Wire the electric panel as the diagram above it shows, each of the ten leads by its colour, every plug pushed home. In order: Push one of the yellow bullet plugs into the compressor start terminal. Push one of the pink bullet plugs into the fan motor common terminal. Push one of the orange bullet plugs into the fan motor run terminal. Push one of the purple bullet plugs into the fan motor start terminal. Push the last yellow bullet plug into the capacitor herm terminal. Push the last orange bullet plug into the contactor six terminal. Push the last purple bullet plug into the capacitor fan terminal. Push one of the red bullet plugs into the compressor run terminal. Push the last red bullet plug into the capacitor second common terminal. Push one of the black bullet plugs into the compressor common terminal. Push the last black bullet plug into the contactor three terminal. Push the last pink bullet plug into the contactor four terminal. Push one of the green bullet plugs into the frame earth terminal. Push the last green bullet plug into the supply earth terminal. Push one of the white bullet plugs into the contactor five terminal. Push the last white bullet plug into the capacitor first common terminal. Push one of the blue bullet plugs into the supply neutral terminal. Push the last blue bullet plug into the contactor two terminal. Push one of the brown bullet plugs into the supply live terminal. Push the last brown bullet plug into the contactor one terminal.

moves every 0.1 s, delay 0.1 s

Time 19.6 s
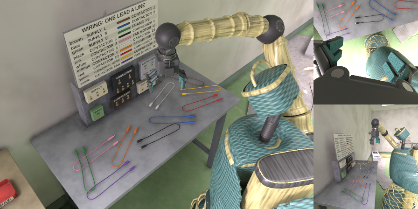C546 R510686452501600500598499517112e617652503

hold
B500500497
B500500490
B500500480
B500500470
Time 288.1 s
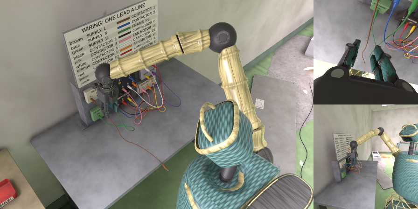C546 R450744471495600505570500571039e568647481

R549531475498494498500e526497507
R549531475498494498500e524497506
R548531476498494498500e521498505
R548531475499494498500e519499504
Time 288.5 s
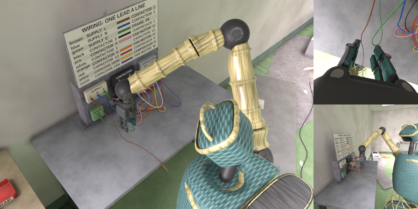C546 R471758460496600503563500577039e579645483

R548531475499494498500e517499503
R547530476499494498500e514499502
R544528477498494498500e511499501
R535522481498495498500e506500501
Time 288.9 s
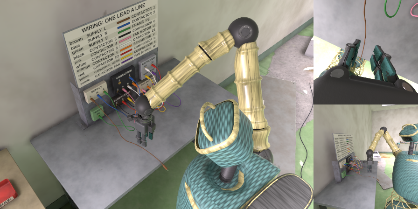C546 R492771449498600501556500583039e585644483

R524515488499497498500e503500501
R512508494e501501501
hold
hold
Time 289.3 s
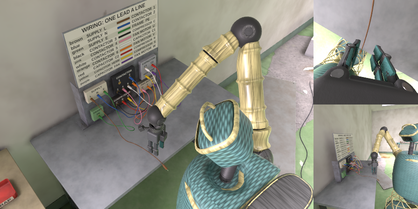C546 R501777445500600500553500585039e586644483

hold
hold
hold
R496510500500498500478
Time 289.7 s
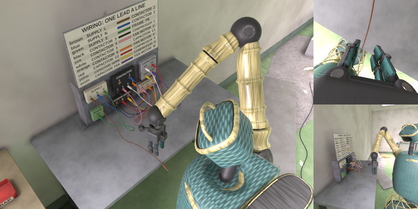C546 R500777445500600500553500585039e586644484

R492520501500497500500
R490525501500497500500
R491524501500497500500e475508503
R496520501e481507503
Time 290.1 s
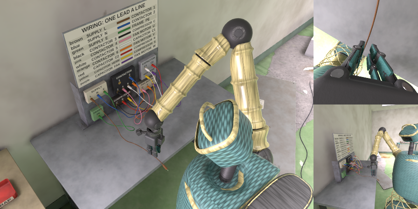C546 R497787445501600500549500587017e576647485

R499515500e487504501
R499513499500499501500
R499511499
R500507500
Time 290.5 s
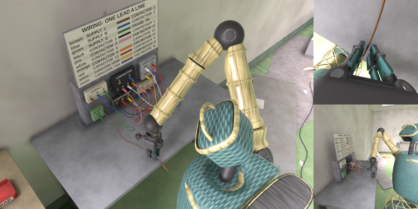C546 R496793445500600500548500588017e570649485

hold
hold
hold
R500500500500500500482
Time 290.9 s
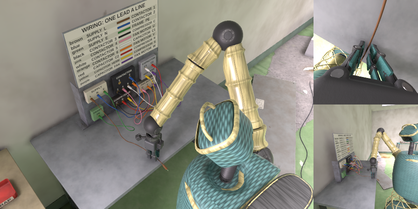C546 R496793445500600500548500588017e570648485

hold
hold
hold
R499499500
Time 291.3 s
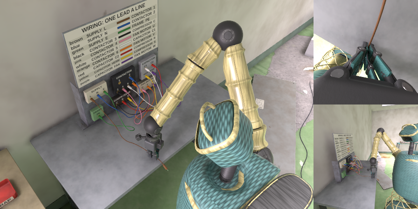C546 R496793445500600500548500588002e570648485

R493492503
R485486506500499500500
R473485507500493500500
R464488507501486500500e487516514
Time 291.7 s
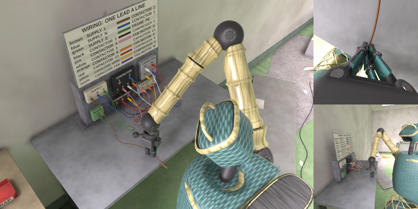C546 R490789447500600500544500590002e570650487

R458494505501479500500
R457500501500473500500
R459504497500470501500
R462507495500469501500e470527513
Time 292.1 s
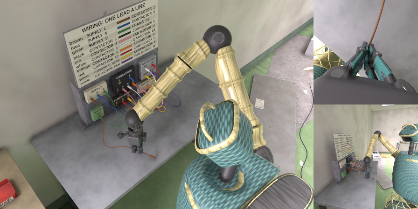C546 R472788448501600500508500600002e559660494

R466508493500469501500e471528513
R469510491500469501500e472527510
R470511490500469501500e473527507
R472511490501469501500e474526505
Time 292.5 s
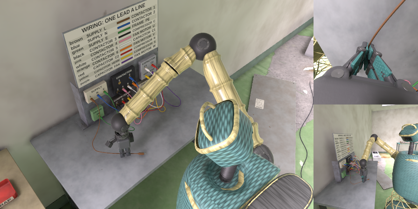C546 R458792445501600500462500592002e546673498

R477509491501474501500e478521503
R482506493500480501519
R491503496500489500500
R497501499
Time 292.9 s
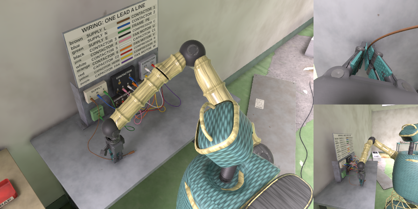C546 R450795442501600500436500576021e539680499

hold
R500498500500500501526
R500486500
R501473500
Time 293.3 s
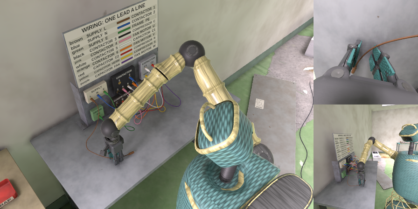C546 R450793442500600500435500576048e540678499

R501468500e513489500
R500471500e511492501
R500484501
R500494500
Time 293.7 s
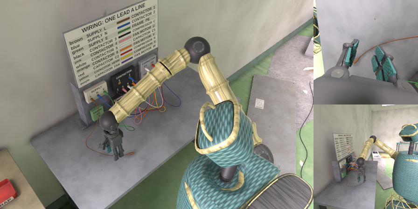C546 R450781442500600500435499576047e545674499

hold
hold
hold
hold
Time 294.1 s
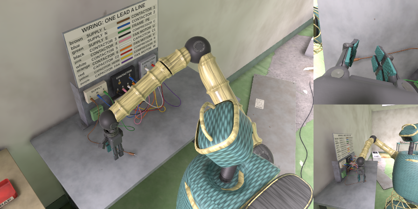C546 R450781442500600500436500576047e545674499

hold
hold
R501500501500492500500
R503500502500482500500
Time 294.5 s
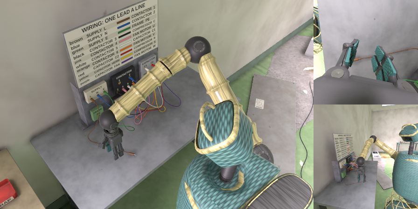C546 R450781442500600500432500573047e545675499

R505501504500472500500e506516516
R507501505499464500500e508522521
R508502506499460500500e509523522
R508501506500459500500e508522520
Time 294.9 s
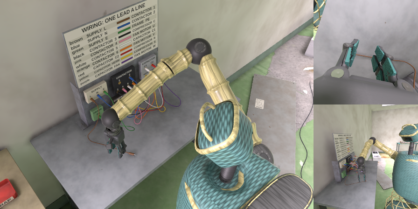C546 R453782444500600499405500531047e548683507

R508501506500458500500e508521518
R507501506499458500500e508521517
R508501506499458500500e508521516
R508501507500458500500e507521515
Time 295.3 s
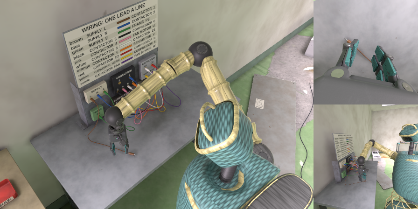C546 R457782447501600498408500462047e552692515

R508501507500458500500e507519513
R508502507500459499500e506518512
R507501506500460499500e505517510
R507501505500462499500e505515509
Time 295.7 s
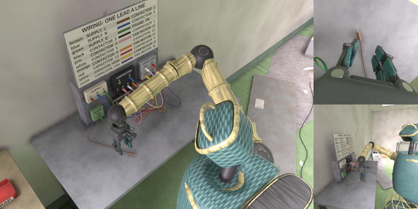C546 R460783450503600499446500416047e555700520

R506500504500470500500e505511507
R504501503500479500500e503508505
R501501501500489499500
hold
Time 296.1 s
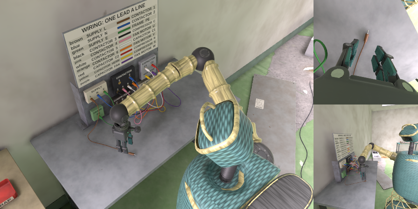C546 R462783451503600499471500404047e556704522

R499499499500500500500
hold
R500501500500501500476
R500510500
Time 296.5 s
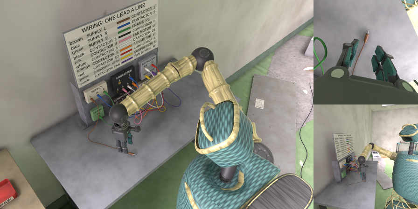C546 R462783451503600499470500404047e556704522

R501518500500502500500
R501523501500502500500
R501524502500502500500e497513504
R501520501e498513504
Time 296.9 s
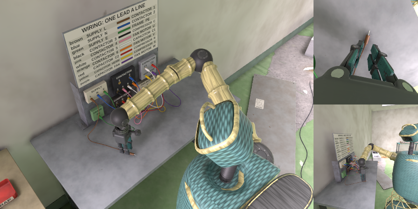C546 R462792452503600499468500405023e554708523

R500515500
R500509499
R500505499
R500503500
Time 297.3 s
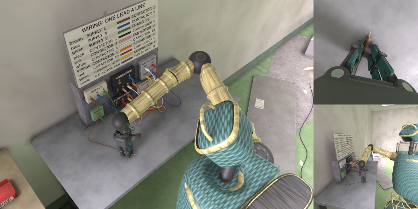C546 R462797452503600499468500405023e553710523

hold
hold
R500501500500500500490
R500501500500500500490
R500501500500500500490
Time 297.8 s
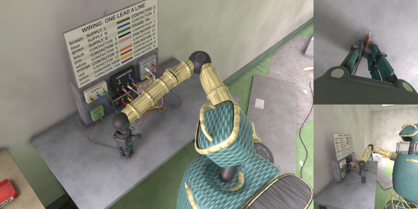C546 R462797452503600499468500405016e554710523

R500501500499500500487
hold
hold
R499494500
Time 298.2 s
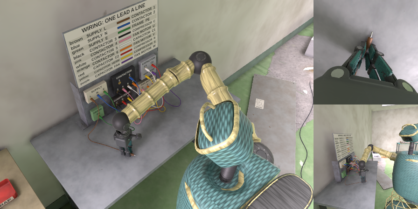C546 R462797452503600498468499405010e554710524

R500482500e502491497
R501469501500508500500e507484497
R504462502500521500500e513477496
R505461504500532499500e516472495
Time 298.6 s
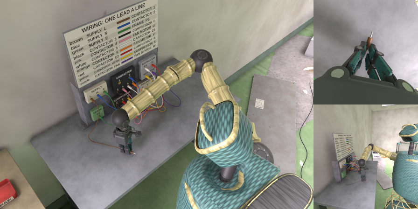C546 R463785452502600498454500411010e557703522

R506465505500538499500e517471494
R506469505500539500500e518471493
R507470505500540500500e519472492
R507469505500540500500e519471491
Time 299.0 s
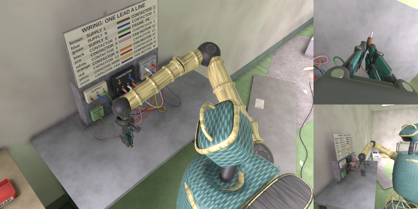C546 R465773454501600497417500445010e565691519

R506470505500540499500e519470490
R507470506500540499500e519470488
R507470506500540500500e521470486
R507470506500540500500e521470485
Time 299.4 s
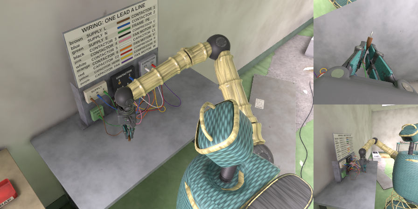C546 R468760457500600497400500502010e574678514

R506472507499540500500e519472484
R504475511500540500500e519473484
R504479517500541499500e518476484
R504483523500542499500e518479486
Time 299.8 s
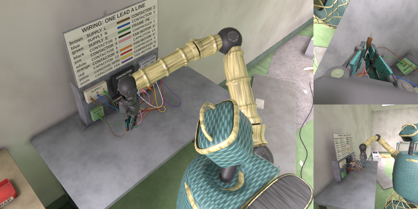C546 R471747462498600498424500565010e582666507

R504489531500544500500e519482488
R503493537500545500500e517483488
R502496540500544500500e514485488
R501497541501544500500e510486488
